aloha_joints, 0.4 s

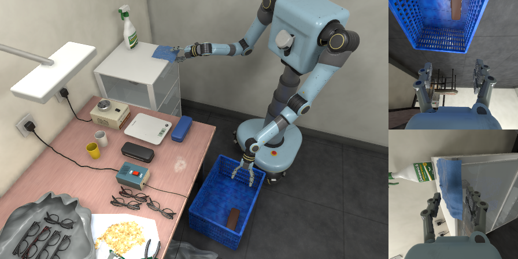R joints 9 18 105 -34 -66 -36, 550 -488 883, 63 -69 -37, -25 27 -93, 57. L joints 22 0 41 -26 -40 56, 521 312 503, 37 29 -88, -62 78 -1, 88. Torso joints 403. Camera 1113 885 1840, -30 -59 -75, -89 46 -1
[0.390, 0.008, 0.712, -0.455, -0.695, 0.972, 0.84, 0.165, 0.314, 1.835, -0.602, -1.160, -0.628, 0.55, 0.403]

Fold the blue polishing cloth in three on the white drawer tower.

[0.390, 0.008, 0.712, -0.456, -0.695, 0.973, 0.84, 0.172, 0.322, 1.823, -0.591, -1.158, -0.627, 0.55, 0.403]
